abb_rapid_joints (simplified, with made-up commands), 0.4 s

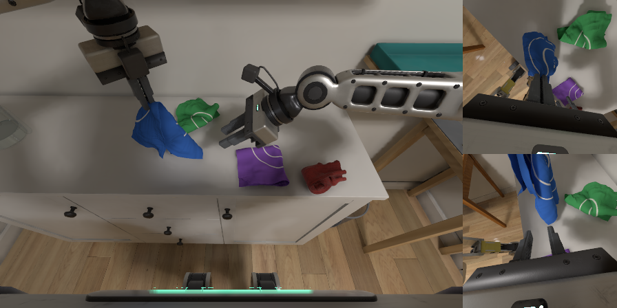R joints 81 42 -96 112 97 -36 -25, 404 12 949, 6 74 -67, 100 -8 0, 31. L joints 101 44 -91 106 99 -94 99, 426 171 1032, 0 0 -100, 60 -80 0, 2. Torso joints 422. Base. Head 0 54. Camera 113 0 1285, 58 0 -81, 0 -100 0
T_ROB_R: MoveAbsJ [80.7,41.6,-95.9,111.6,97.3,-35.9,-24.6], v10, fine, tool0;
T_ROB_R: g_MoveTo 31.1;
T_ROB_L: MoveAbsJ [100.6,44.2,-91.1,105.9,99.1,-94.0,99.0], v10, fine, tool0;
T_ROB_L: g_MoveTo 2.4;
Set_torso [422.4];
Set_base [0.0,0.0,0.0];
Set_head [0.0,54.3];

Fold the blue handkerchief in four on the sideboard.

T_ROB_R: MoveAbsJ [80.9,40.1,-96.0,111.3,96.3,-35.7,-23.1], v30, fine, tool0;
T_ROB_L: MoveAbsJ [101.0,43.2,-91.8,105.0,99.4,-93.5,87.6], v20, fine, tool0;
T_ROB_L: g_MoveTo 4.4;
